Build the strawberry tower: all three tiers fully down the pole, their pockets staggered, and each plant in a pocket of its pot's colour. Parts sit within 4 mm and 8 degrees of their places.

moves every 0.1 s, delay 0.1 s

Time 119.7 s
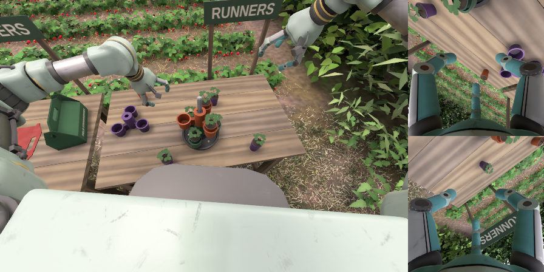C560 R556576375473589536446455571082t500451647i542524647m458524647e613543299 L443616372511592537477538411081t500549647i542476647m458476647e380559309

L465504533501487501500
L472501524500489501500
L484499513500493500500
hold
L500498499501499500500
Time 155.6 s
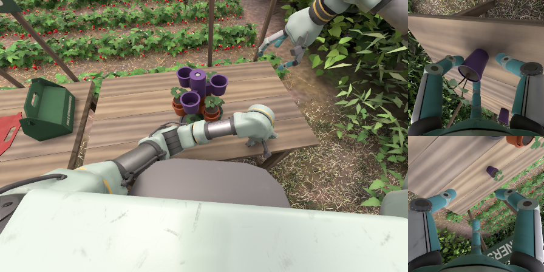C560 R556576375472589536446455571082t500451647i542524647m458524647e613542300 L557638332539586532433550445063t500549646i531483649m468484648e466607307

Le495456532
L499500499500500500500e498454529
Le502451526
Le505449523
Le507447520
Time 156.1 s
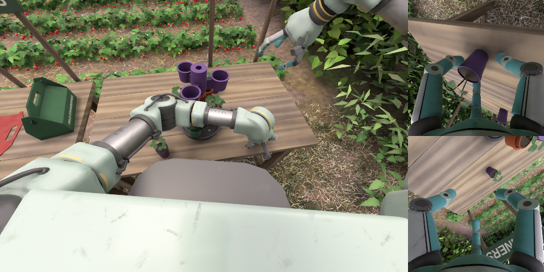C559 R556575376473589537446454570082t500451647i542524647m458524647e614542303 L557639333539586533433551446063t500549646i530484649m469484648e465587325

L501505504 B501500501
R500501503
B500500500
L500502504
hold
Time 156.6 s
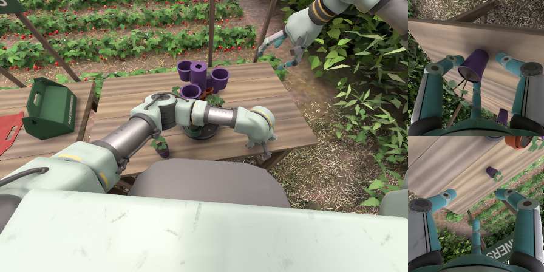C560 R556575376473589536446455571082t500451647i542524647m458524647e613543303 L557639333539586532433550445062t500549646i530484649m469484648e465587324

L500501502499500500500e500506497
L500500502e499512494
Le499517491
L498501505e499516491
L499500501e500499501
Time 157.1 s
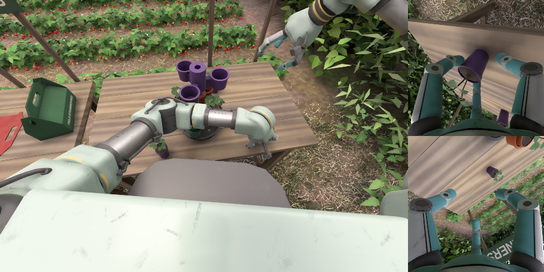C560 R556576376472589536446455571082t500451647i542524647m458524647e612543301 L557639331539587531433550445062t500549646i531484649m469484648e464592320

L498499499
hold
R499499499 L499499499500500500500
hold
hold
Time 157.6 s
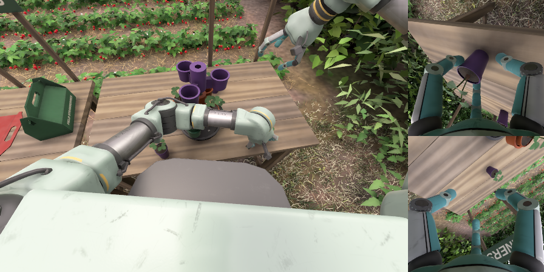C560 R556576375472589536446455571082t500451647i542524647m458524647e613542300 L557639331539587531433550445062t500549646i530484649m469484648e464591320

hold
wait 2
Le501510494
Le501521487
Le502530480
Le504532477
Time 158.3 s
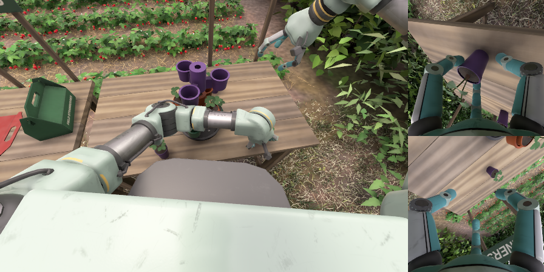C560 R556576375472589536446455571082t500451647i542524647m458524647e613542300 L557639330539587531433550445062t500549646i530484649m469484648e464594318

Le506532474
Le506525478
R499498499
hold
hold
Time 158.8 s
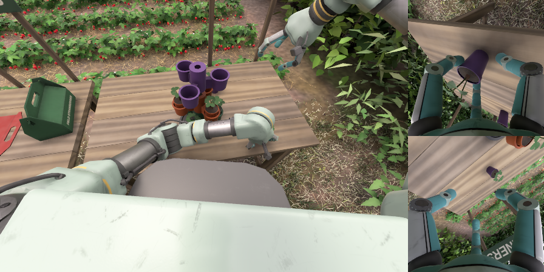C560 R556576375472589536446455571082t500451647i542524647m458524647e613542300 L557639330539587531433550445062t500549646i530484649m469484648e466606308

L499486505
L498474509501500500500
L493466507
L486468498501501500500
L474467490500502500500
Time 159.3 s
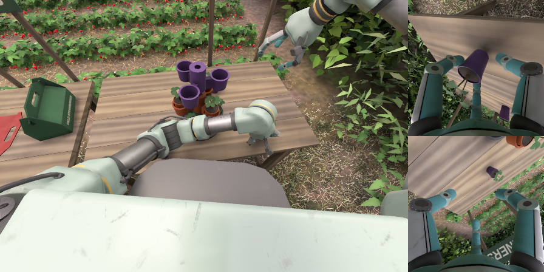C560 R556576375472589536446455571082t500451647i542524647m458524647e613542299 L556633332539586531433550445062t500549646i530484649m469485648e466602311

L464463484500504500500
L457460482500505500500
L454458482500505500500
L453458484500506500500
L452457486500506501500
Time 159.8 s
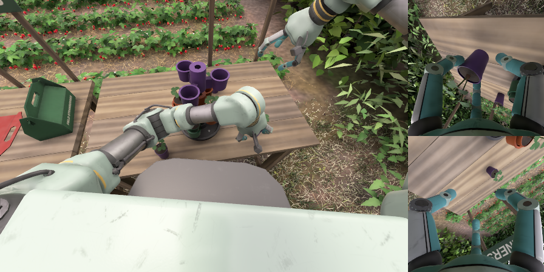C560 R556576375472589536446455571082t500451647i542524647m458524647e613542300 L539615326541586529430551450062t500549646i530485649m469485648e451594320

L452456488500506501500
L453455489499506501500e459459520
L453455491499507500500e458460514
L453454493499507500500e456461510
L453453497500507500500e454460506
